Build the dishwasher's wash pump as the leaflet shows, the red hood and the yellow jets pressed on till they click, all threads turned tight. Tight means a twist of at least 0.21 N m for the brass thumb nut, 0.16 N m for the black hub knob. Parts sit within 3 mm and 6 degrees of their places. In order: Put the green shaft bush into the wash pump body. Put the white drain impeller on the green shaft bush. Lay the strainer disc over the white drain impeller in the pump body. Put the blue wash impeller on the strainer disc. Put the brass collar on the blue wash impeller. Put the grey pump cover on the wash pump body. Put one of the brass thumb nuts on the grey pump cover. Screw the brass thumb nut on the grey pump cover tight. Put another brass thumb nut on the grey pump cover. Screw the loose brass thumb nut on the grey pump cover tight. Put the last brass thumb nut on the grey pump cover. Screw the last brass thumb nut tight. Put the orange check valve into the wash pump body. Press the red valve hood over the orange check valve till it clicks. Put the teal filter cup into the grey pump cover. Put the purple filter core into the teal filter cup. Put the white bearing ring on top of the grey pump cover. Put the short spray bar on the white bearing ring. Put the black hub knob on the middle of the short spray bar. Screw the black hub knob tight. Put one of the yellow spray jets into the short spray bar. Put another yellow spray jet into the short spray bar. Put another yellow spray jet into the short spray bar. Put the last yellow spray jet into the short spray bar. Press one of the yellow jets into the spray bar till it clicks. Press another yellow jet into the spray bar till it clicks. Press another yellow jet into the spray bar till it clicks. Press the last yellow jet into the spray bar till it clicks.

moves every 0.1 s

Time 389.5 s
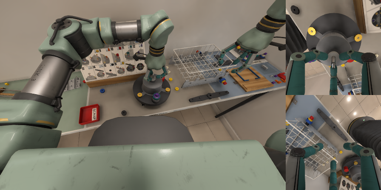C558 R607578344499600500412499453061t500462646i534519647m467519646e637535283 L517597343501600500466501594033t500525632i522489632m479489631e447540329

L470458496m495496501e476477496
L454461496
L441467495
L432474494i501499500
L429478493
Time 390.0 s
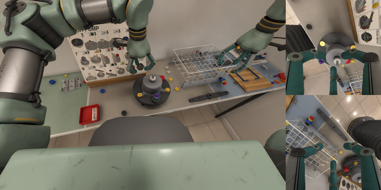C558 R607578344499600500412499453061t500461646i534519647m467519646e637536283 L496581342501600500466500594043t500530632i526485632m474485632e427531326

L428480493
L428481494
L428481494
L430481494
L435482494
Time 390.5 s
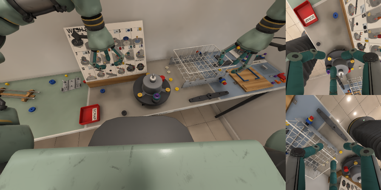C558 R607578344499600500412499453061t500461646i534519647m467519646e638536283 L464573340501600500466500594044t500530632i526485632m474485632e399526312

L443484494
L456488495
L470491496
L484495498
hold
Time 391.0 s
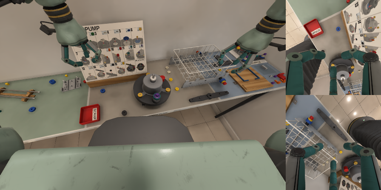C558 R607578345499600500412499453061t500461646i534519647m467519646e638536283 L445568339501600500466500594044t500530632i526485632m474485632e387523301

hold
hold
hold
hold
hold
R498498498
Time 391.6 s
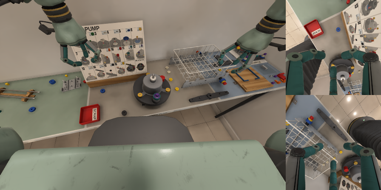C558 R607578345499600500412499453061t500461646i534519647m467519646e638536283 L445568339501600500466500594044t500530632i526485632m474485632e387523300

hold
hold
hold
B500501499
B499505489
B496513471
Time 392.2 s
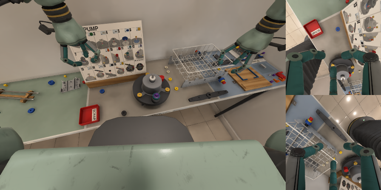C558 R607578344499600500412499453061t500461646i534519647m467519646e637536284 L445568339501600500466500594044t500530632i526485632m474485632e386523299

B494521455
B494525448
B495523453
B496517467
L502500502 B498507486
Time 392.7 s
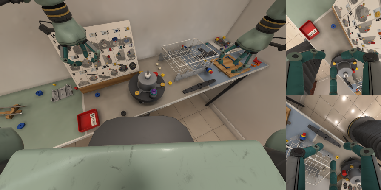C558 R607577345500600500412500453061t500461646i534519647m467519646e640536285 L445568339501600500466500594044t500530632i526485632m474485632e388523301

hold
hold
hold
hold
hold
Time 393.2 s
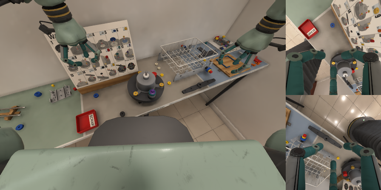C558 R607578344499600500412499453061t500461646i534519647m467519646e637536283 L445568338500600500466500594044t500530632i526485632m474485632e386523300

hold
hold
hold
hold
hold
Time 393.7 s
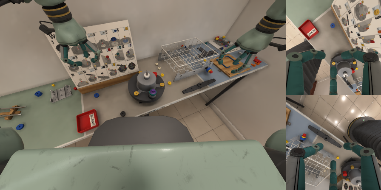C558 R607578344499600500412499453061t500461646i534519647m467519646e638536283 L445568339501600500466500594044t500530632i526485632m474485632e387523300

hold
R499506504500493500500
R499516512500485500500
R500530519500471500500
R500539523500460500500
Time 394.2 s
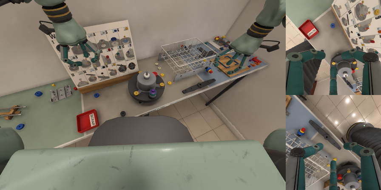C558 R607585350499600499426499433061t500461646i534519647m467519646e637537286 L445568339501600500466500594044t500530632i526485632m474485632e387523301

R501544521501451500500
R500546518501448500500
R500546513501447500500
R500547510501447499500
R499546506501451500500
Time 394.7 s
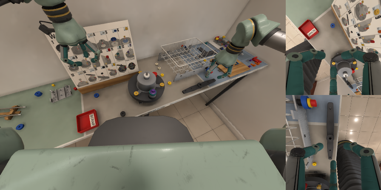C558 R607608357500600499499499400061t500461646i534519647m467519646e634544291 L445568339501600500466500594044t500530632i526485632m474485632e387523300

R500543504501457500500
R500534501501469500500
R499524500501480500500
R499513499501490500500
R499506499500495500500
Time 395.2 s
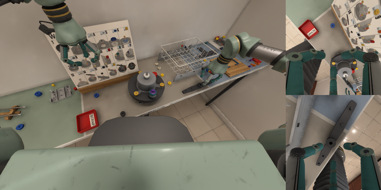C558 R607621358500600500538500407061t500461646i534519647m467519646e633550293 L445568339501600500466500594044t500530632i526485632m474485632e387523300

R499501499500498500500
hold
hold
hold
R499508499
R498518499
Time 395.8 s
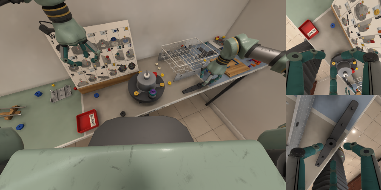C558 R607623358500600500539500408061t500461646i534519647m467519646e633550293 L445568339501600500466500594044t500530632i526485632m474485632e387523300

R498527499500499500500
R498528499
R499525499
R499519499
R499511499
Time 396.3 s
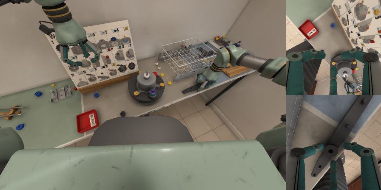C558 R607635358500600499539500408061t500461646i534519647m467519646e632556295 L445568339501600500466500594044t500530632i526485632m474485632e387523300

R499505499
hold
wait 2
R499500498t500503500i496498500m503498500
R499501498t500504500m504498500
Rt500504500i496498500
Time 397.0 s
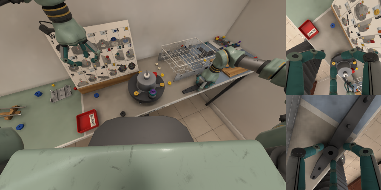C558 R607637358500600500540500408056t500464646i531518647m469518646e632557295 L445568339501600500466500594044t500530632i526485632m474485632e387523300

R500500499t500504500i496498500m504498500
Rt500504500i496498500
Rt500499500i496497500m503498500
Ri496497500m503498500
Ri496497500m503497500
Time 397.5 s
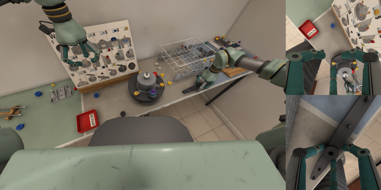C558 R607637358500600500539500408050t500465646i527516647m473516646e632557295 L445568339501600500466500594044t500530632i526485632m474485632e387523300

Ri495497500m503498500
R499498499i495497500m504498500
Ri495497499m504498500
Rt500500501i495496499m504497500
Ri495496499m504497500
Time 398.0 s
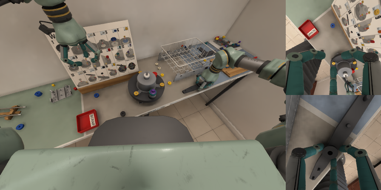C558 R607637358500600500539500408043t500463647i521513647m478514647e632557295 L445568339501600500466500594044t500530632i526485632m474485632e387523300

Rm504497500
Rt500501499i496497500m504497500
Ri496497500m504497500
Ri496496500m505497500
Rt500501500i495496500m505496500
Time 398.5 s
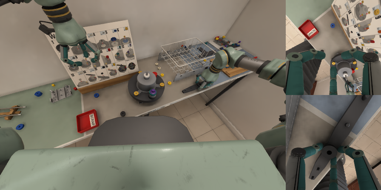C558 R607637358500600500539500408037t500461647i517511647m482511647e632557295 L445568339501600500466500594044t500530632i526485632m474485632e387523300

Ri495496499m505496499
Rt500501500i494496499m506496499
Ri494495499m506496499
Rm505496499
Rt500502499i494495499m505496499
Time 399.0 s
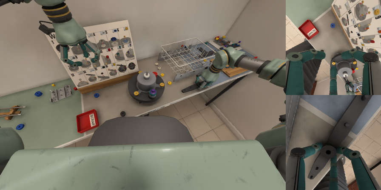C558 R607637358500600500539500408030t500459647i511508648m488508647e632557295 L445568339501600500466500594044t500530632i526485632m474485632e387523300

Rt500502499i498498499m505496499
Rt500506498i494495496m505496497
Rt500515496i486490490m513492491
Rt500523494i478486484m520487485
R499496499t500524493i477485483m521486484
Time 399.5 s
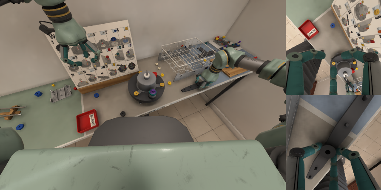C558 R607637358500600500539500408025t500459647i508507646m492506646e632557295 L445568339501600500466500594044t500530632i526485632m474485632e387523300

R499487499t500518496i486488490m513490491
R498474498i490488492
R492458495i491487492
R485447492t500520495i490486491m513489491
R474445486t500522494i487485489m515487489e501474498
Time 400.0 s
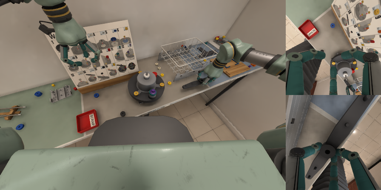C558 R604624357500600500539500408024t500459647i506507645m493506645e633551293 L445568338501600500466500594044t500530632i526485632m474485632e387523300

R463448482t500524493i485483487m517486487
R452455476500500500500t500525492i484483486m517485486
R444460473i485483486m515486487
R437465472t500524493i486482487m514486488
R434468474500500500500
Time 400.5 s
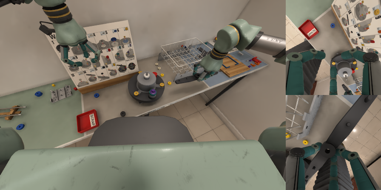C558 R583604347500600501539501408022t500459647i505506645m495505644e631542295 L445568339501600500466500594044t500530632i526485632m474485632e387523300

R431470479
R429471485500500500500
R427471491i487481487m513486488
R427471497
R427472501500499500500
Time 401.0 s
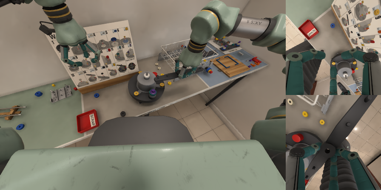C558 R550591341501600501539501408021t500459647i505506645m495504644e614535312 L445568339501600500466500594044t500530632i526485632m474485632e387523300

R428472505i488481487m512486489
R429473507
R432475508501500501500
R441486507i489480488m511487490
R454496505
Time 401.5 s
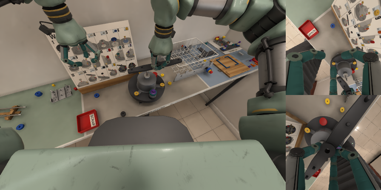C558 R521581344501600501540501408022t500458647i505506645m495504644e586527326 L445568338501600500466500594044t500530632i526485632m474485632e387523300

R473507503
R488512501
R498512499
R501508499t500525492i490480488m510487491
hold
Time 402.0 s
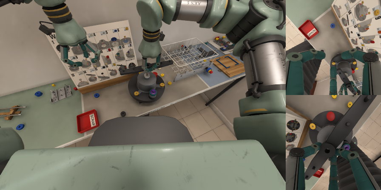C558 R511585346500600502540501408022t500458647i506505645m495504644e579530329 L445568338501600500466500594044t500530632i526485632m474485632e387523300

hold
hold
hold
Rm509487491
R503499499
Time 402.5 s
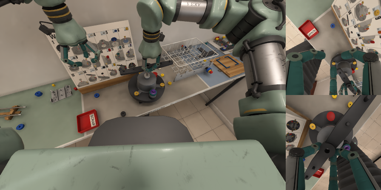C558 R511585346500600502540501408022t500458647i506505645m495503644e579530329 L445568338501600500466500594044t500530632i526485632m474485632e387523300

hold
R503499498
R502499498i491481489m508486492
hold
hold
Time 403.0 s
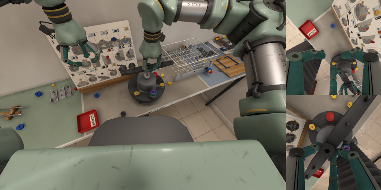C558 R512586346500600502540501408022t500458647i506505645m494503645e580530329 L445568338501600500466500594044t500530632i526485632m474485632e387523300

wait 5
R499503497501498500500t500526492i491482490m507486492
R498507495503496500500
R498510494503495500500
R500511496503495500500
R501509498502496500500
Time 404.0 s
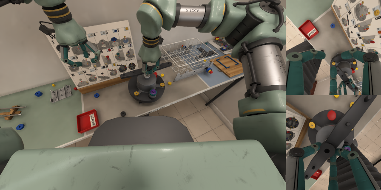C558 R511589345500600505545504411022t500458647i506505645m494503645e580532329 L445568338501600500466500594044t500530632i526485632m474485632e387523300

R501506499
R501504499
R501503499
hold
hold
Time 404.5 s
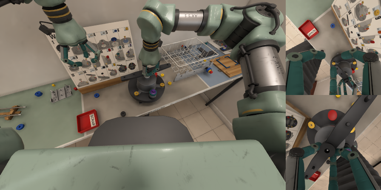C558 R511592345500600506547505412022t500458647i506505645m494503645e580534330 L445568338501600500466500594044t500530632i526485632m474485632e387523300

hold
R501504499
R501509498
R501511498
R501509499
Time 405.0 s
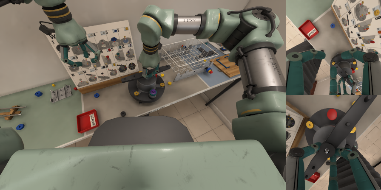C558 R511595345500600506547505412022t500458647i506505645m494503645e580536330 L445568338501600500466500594044t500530632i526485632m474485632e387523300

R501505499
hold
hold
hold
hold
Rt500519495i493488493m506492495 L492499499
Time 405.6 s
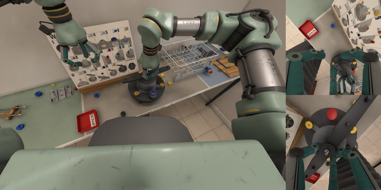C558 R511596345500600506547505412022t500458647i506505645m494503645e580537330 L445568338501600500466500594044t500530632i526485632m474485632e387523300

R501498499t500506499i498496499m501497499 L483499498
R500496499t500499500i501500500m499500500 L471499498
R500493499t500498500i502501500m498501500 L466499498
R500485498t500497500i503501500m497501500 L468499498
R499477495t500497500i505502500m495502500 L477499498
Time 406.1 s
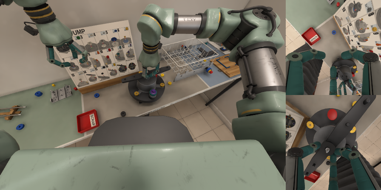C558 R511593345500600506547505412028t500454647i508507646m491505645e580535330 L432569338501600500466501594044t500530632i526485632m474485632e381524293

R497474487500498500500t500490500i521510500m481511501 L488498498
R493480477500496500500t500493500i525513501m476514502
R488495464500490500500t500498500m480512501
R483510454499484500500t500504500
R479524448498478500500t500506500i505502500m495503500
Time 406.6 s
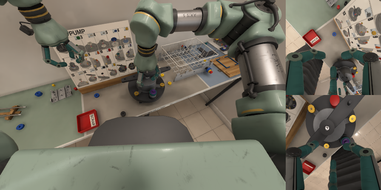C558 R506589333500600506556505418068t500449647i532519647m468518647e576532330 L429568338501600500466500594044t500530632i526485632m474485632e379524291

R475532448498474500500t500506500
R470537452498472499500t500506500m499501500
R465540458498471499500t500507500
R460542466497471499500t500506500
R457542473497473499500
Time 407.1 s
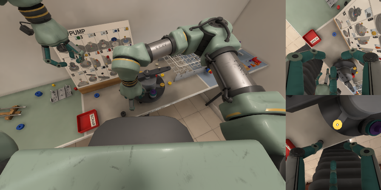C558 R491606313500600502586501450064t500459647i534519647m466519647e558542334 L430568338501600500466500594044t500530632i526485632m474485632e379524291

R458539481498477500500
R462533487499482500500
R472524492500488500500
R482515495500493501500
R491507497500497501500
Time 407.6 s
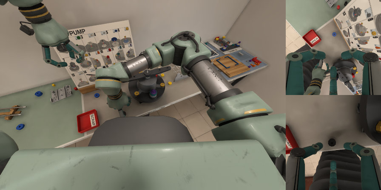C558 R475621307500600500597500475063t500460647i534519647m466520647e540551332 L430568338501600500466500594044t500530632i526485632m474485632e380524291

R496503498500498501500
R499501499
hold
hold
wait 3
L503498499
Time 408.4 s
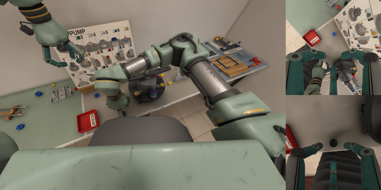C558 R474622307500600500597500476063t500460647i534519647m466520647e538551332 L430568338501600500466500594044t500530632i526485632m474485632e379524291

hold
hold
hold
R501508499t500505500i496498500m504498500
R501518499t500512500i490495500m510494500
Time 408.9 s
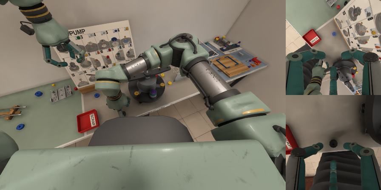C558 R474624307500600500597500476059t500463647i533519647m468519647e538552332 L430568338501600500466500594044t500530632i526485632m474485632e380524292

R502527499t500506499i493496499m507496499
R501529499t500503500i498499500m502499500
R501525499t500502500i499499500m501499500
R501519499t500510498i490494497m511494497
R501511499t500503500i498499500m502499500
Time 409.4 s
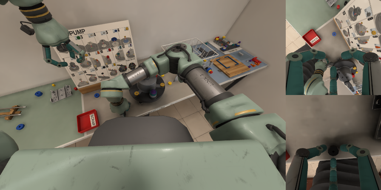C558 R474636307500600500597500476036t500474646i523513645m478513645e538560331 L430568338501600500466500594044t500530632i526485632m474485632e380524292

R501506499t500505499i494497499m505497499
Rt500498501i502501502m497502502
R501500499m498501501
hold
Ri501501500
Rt500499500
Rt500504500i496498500m503498500
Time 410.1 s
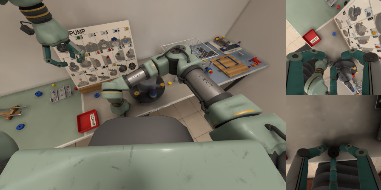C558 R474637307500600500597500476039t500472647i524514647m476514646e538561331 L430568338501600500466500594044t500530632i526485632m474485632e380524292

Rt500505500m504498500
R501499499t500505500i496497500m504498500
Rt500505500i495497500m504498500
Rt500505500i495497500m504498500
Rt500501500i499499500m501500500
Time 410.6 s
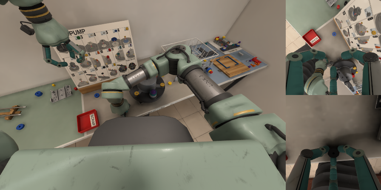C558 R474637307500600500597500476028t500479647i519511648m480512647e538562331 L430568338501600500466500594044t500530632i526485632m474485632e380524292

R501498499t500505498i493496497m506496497
R502489499t500510495i487492492m513492493
R502476499t500513493i483490490m517490491
R506457501500497500500m516491492
R511444502500493500500
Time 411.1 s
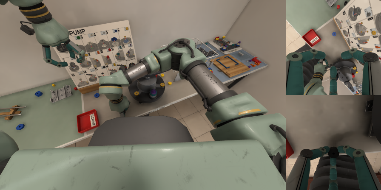C558 R475627307500600500598500478025t500480646i518510646m482510646e539556332 L430568338501600500466500594044t500530632i526485632m474485632e380524292

R520438505500486500500t500512495e523454504
R529440508500479500500e531454502
R539446513500474500500e542457500
R545451518500470499500e551459498
R545455528500468499500m516494493e553461494
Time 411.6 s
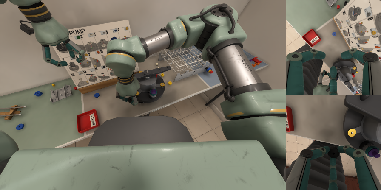C558 R491601313500600500599500515025t500480646i518511646m482509646e555535333 L430568338501600500466500594044t500530632i526485632m474485632e380524292

R542457538500466499500
R536459548500465500500
R530462554500465500500
R525465556500467500500
R522470554500471499500
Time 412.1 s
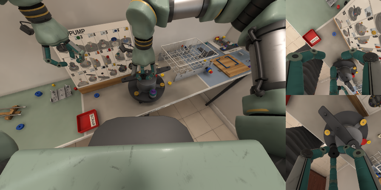C558 R505584337500600500577500563025t500481646i518511646m482510646e574520327 L430568338501600500466500594044t500530632i526485632m474485632e379524291

R517481546500478499500
R514494535500484500500
R509506521501490500500
R505512509501494500500
R502511502
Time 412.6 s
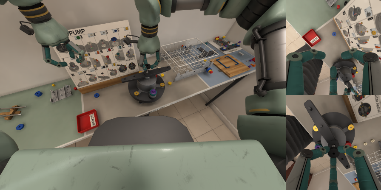C558 R509584349500600500563500578025t500481646i518511646m482510646e576518326 L430568338501600500466500594044t500530632i526485632m474485632e379524291

R501507499
hold
hold
hold
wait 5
R500502498
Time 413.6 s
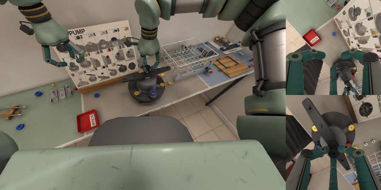C558 R509585349500600500563500578025t500480646i518510646m482511646e576519327 L430568338501600500466500594044t500530632i526485632m474485632e379524291

R500504498500500501500
R501505498
R502504498
R502504499
R501503499
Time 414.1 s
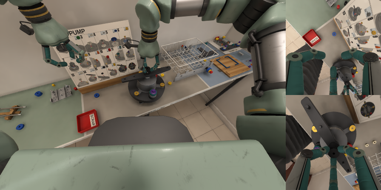C558 R509588349500600500563500578025t500480646i518510646m482511646e576521327 L430568338501600500466500594044t500530632i526485632m474485632e379524291

R501502499
hold
hold
hold
R501501499
R501502499500501500500
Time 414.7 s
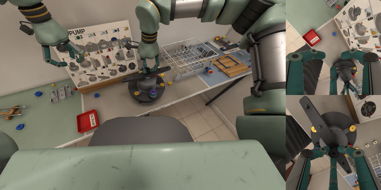C558 R509589349500600500563500578025t500480646i518510646m482511646e576521327 L430568338501600500466500594044t500530632i526485632m474485632e379524291

R501502499500508500500
R501500499500515500500
R500500499500520500500
R500500499500521500500
R501500499500522500500
